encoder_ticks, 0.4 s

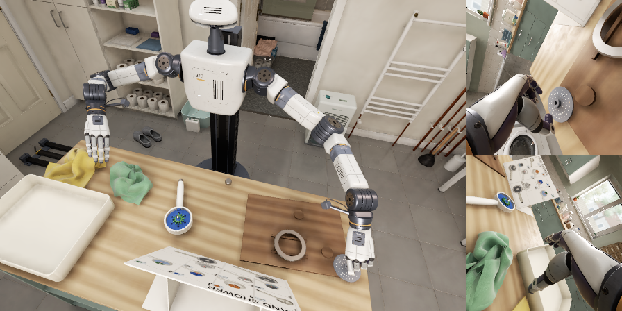R joints 35 69 -22 122 69 -58 -7, 539 -291 193, 40 -6 -91, 69 68 26, 96, tips 15 -12 123, 21 106 124, 4 106 125, -13 107 122, -28 104 102. L joints 55 62 -45 54 70 -47 -30, 642 657 57, 10 35 -93, -99 15 -4, 31, tips 16 -14 111, 16 -77 109, 6 -43 74, -10 -41 66, -21 -39 60. Torso joints 629. Base. Camera 1016 312 845, -67 -15 -73, -25 97 4
2445,2837,1799,3433,2836,1391,1969,96,15,-12,123,21,106,124,4,106,125,-13,107,122,-28,104,102,2673,2757,1531,2660,2840,1516,1704,31,16,-14,111,16,-77,109,6,-43,74,-10,-41,66,-21,-39,60,629,0,0,2048

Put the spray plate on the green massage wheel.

2445,2837,1799,3433,2836,1391,1969,96,15,-12,123,21,106,124,4,106,125,-13,107,122,-28,104,102,2655,2720,1535,2598,2851,1558,1662,17,16,-21,106,17,-69,107,5,-43,74,-10,-40,66,-21,-39,60,629,0,0,2048
